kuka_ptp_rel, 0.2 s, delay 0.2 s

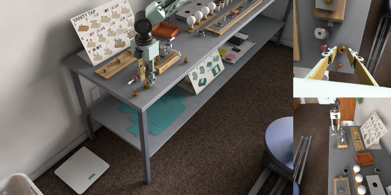R joints -42 62 65 0 53 -48, 778 662 858, 0 0 -100, -100 0 0, 49. Torso joints 151. Base. Camera -37 1519 1842, 50 -52 -69, -75 -66 -5

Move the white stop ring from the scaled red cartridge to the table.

PTP_REL {A1 0.65, A2 -2.48, A3 0.11, A4 0.01, A5 2.35, A6 -0.66}
GRIP(38.4)
